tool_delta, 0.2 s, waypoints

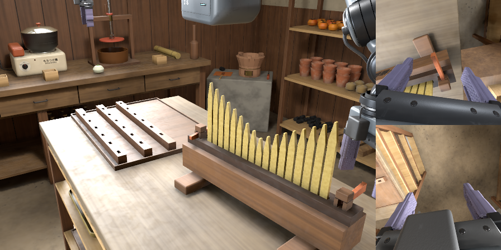R -440 183 1601, 0 100 0, -44 0 90, 94. L 321 343 565, -6 100 -4, 16 -3 -99, 94. Base. Camera 1376, 0 39 92, 100 1 0

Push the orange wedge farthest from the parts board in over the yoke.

L498502496499497518499 B500500500
